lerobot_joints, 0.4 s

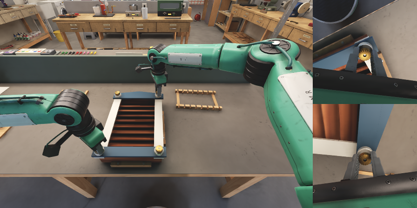R joints 101 10 -109 70 -74 79 130, 683 -8 101, 1 -1 -100, 96 29 1, 24. L joints 94 58 -93 142 92 -88 -132, 361 213 102, 0 0 -100, 58 81 0, 25. Torso joints 605. Base. Head 0 44. Camera 136 1 540, 72 0 -70, 0 -100 0
{"right_j1.pos": 101.4, "right_j2.pos": 9.8, "right_j3.pos": -108.5, "right_j4.pos": 69.7, "right_j5.pos": -74.3, "right_j6.pos": 78.8, "right_j7.pos": 129.8, "right_grip.pos": 22, "left_j1.pos": 94.0, "left_j2.pos": 58.0, "left_j3.pos": -93.0, "left_j4.pos": 141.9, "left_j5.pos": 91.6, "left_j6.pos": -88.5, "left_j7.pos": -131.8, "left_grip.pos": 22, "t1.pos": 605.5, "forward.pos": 0.0, "left.pos": 0.0, "turn_left.pos": 0.0, "pan.pos": 0.1, "tilt.pos": 43.9}

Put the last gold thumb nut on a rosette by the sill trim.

{"right_j1.pos": 102.5, "right_j2.pos": 9.3, "right_j3.pos": -111.0, "right_j4.pos": 69.6, "right_j5.pos": -72.4, "right_j6.pos": 77.0, "right_j7.pos": 165.9, "right_grip.pos": 0, "left_j1.pos": 92.4, "left_j2.pos": 58.2, "left_j3.pos": -92.9, "left_j4.pos": 141.9, "left_j5.pos": 90.2, "left_j6.pos": -88.4, "left_j7.pos": -168.3, "left_grip.pos": 0, "t1.pos": 607.8, "forward.pos": 0.0, "left.pos": 0.0, "turn_left.pos": 0.0, "pan.pos": 0.2, "tilt.pos": 43.9}
